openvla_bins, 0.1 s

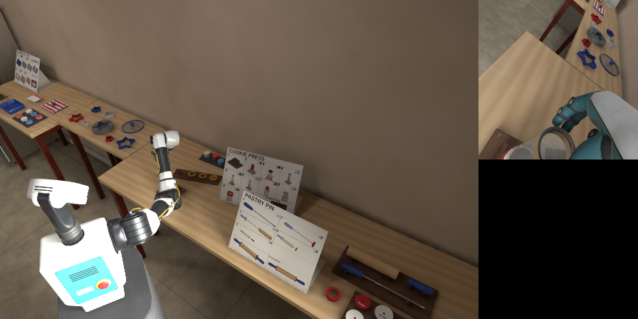R -404 17 1816, 7 77 64, -76 -37 53, 62, tips 15 8 124, 23 86 125, 6 85 126, -10 40 65, -22 40 59. Base. Camera 1380, -6 -76 -64

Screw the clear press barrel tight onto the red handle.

128 128 128 126 109 112 165 128 128 128 128 128 128 128 128 128 128 128 128 128 128 128 128 128 128
